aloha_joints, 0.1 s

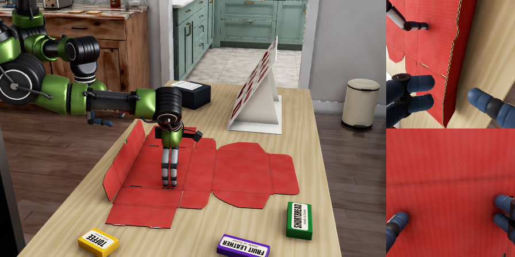R joints -14 14 68 40 -74 96, 526 -36 18, 0 -1 -100, 0 -100 1, 101, tips 0 -59 145, 12 59 146, -12 59 146. L joints -40 -22 121 1 -100 44, 344 75 117, 62 5 -78, -78 -5 -62, 34, tips 0 26 130, 12 -25 130, -12 -25 130. Torso joints 719. Base. Camera 669 -1036 600, -8 91 -41, 100 9 0
[-0.694, -0.385, 2.113, 0.019, -1.753, 0.767, 0.27, 0.000, 0.026, 0.130, 0.012, -0.025, 0.130, -0.012, -0.025, 0.130, -0.252, 0.247, 1.179, 0.695, -1.298, 1.674, 0.80, 0.000, -0.059, 0.145, 0.012, 0.059, 0.146, -0.012, 0.059, 0.146, 0.719, 0.000, 0.000, 0.000]

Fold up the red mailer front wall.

[-0.665, -0.360, 2.124, 0.062, -1.806, 0.844, 0.31, 0.000, 0.030, 0.129, 0.012, -0.029, 0.130, -0.012, -0.029, 0.130, -0.253, 0.254, 1.133, 0.692, -1.270, 1.656, 0.77, 0.000, -0.057, 0.145, 0.012, 0.056, 0.147, -0.012, 0.056, 0.146, 0.718, 0.000, 0.000, 0.000]
